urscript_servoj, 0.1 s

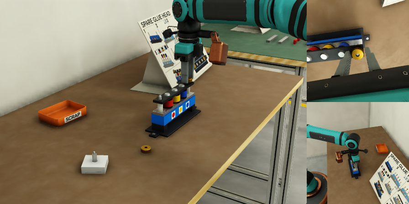R joints 40 -2 99 0 82 149, 504 -372 123, 0 0 -100, -16 -99 0, 34. Camera 205 878 573, 29 -87 -39, -95 -31 -1
servoj([0.6966, -0.0329, 1.7345, -0.0037, 1.4359, 2.6059])
rq_move(175)

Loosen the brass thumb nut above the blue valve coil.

servoj([0.6989, -0.0329, 1.7334, 0.0005, 1.4400, 2.9393])
